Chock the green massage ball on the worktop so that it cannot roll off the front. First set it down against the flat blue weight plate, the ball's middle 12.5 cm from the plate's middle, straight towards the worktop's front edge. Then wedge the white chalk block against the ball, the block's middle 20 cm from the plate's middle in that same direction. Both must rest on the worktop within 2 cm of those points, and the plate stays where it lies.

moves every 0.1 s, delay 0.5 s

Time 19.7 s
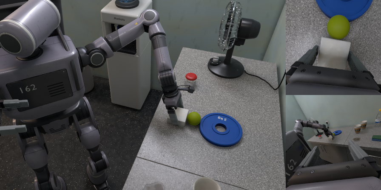C542 R404651393596515524523513403094e312703380 L544715451531595489467500406094e509629518

L486460505499500498500
L485458506499500496500
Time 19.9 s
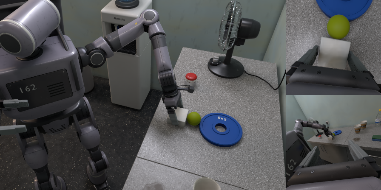C542 R404651393596515524523513403094e312703380 L543714451530595489467500406094e509629518

L484459506499500496500
L484464506499500496500
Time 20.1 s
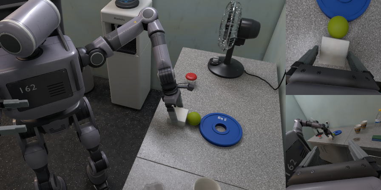C542 R404651393596515524523513403094e312703380 L543712451531595489467500406094e508627518

L488473505499500497500
L492483503499500498500
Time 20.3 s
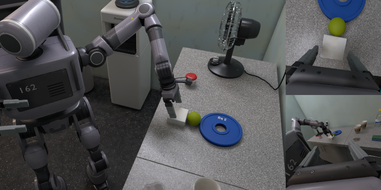C542 R404651393596515524523513403094e312703380 L540705452531594489467500406094e504622520

L496493501
hold
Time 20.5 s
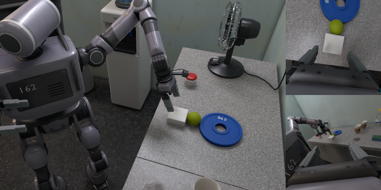C542 R404651393596515524523513403094e312703380 L536693453535593488467500406094e499616523

L500500500
hold
